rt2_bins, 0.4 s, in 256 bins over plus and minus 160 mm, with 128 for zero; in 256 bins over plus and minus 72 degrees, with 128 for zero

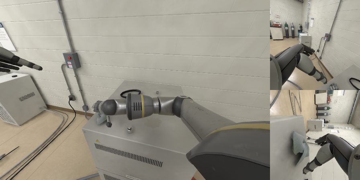R 621 -116 77, 59 -42 -69, 61 79 4, 81, tips 13 -11 103, 18 87 105, 3 90 105, -10 90 102, -24 87 86. L 538 83 402, 51 -61 -61, -81 -59 -9, 81, tips 13 10 103, 18 -89 104, 3 -89 105, -11 -90 102, -24 -88 86. Camera 118 -46 479, 76 -44 -48, -50 -86 0

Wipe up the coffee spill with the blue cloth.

0 115 134 184 128 128 128 0 128 128 128 128 128 128 128 128 128 128 128 128 128 130 127 128 128 128 128 128 128 0 128 128 128 128 128 128 128 128 128 128 128 128 128 128 128
